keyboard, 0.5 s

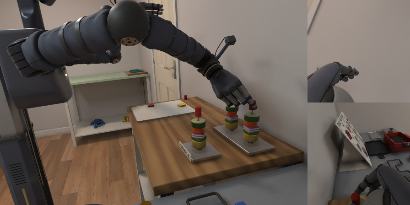R 271 186 553, 64 75 -14, -19 -2 -98, 9, tips 15 29 125, 16 60 126, 6 44 66, -10 42 58, -22 41 53. L 19 -152 985, 86 31 -41, -50 36 -79, 96, tips 15 12 123, 21 -106 124, 4 -106 125, -13 -107 122, -28 -104 102. Camera 324, -2 28 96, 100 9 0

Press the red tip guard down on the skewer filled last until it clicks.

R> d1 r24 w11 z8 thumb 0 -4 0 index -1 8 0 middle 0 -2 5 ring 0 -1 5 little 0 -3 4
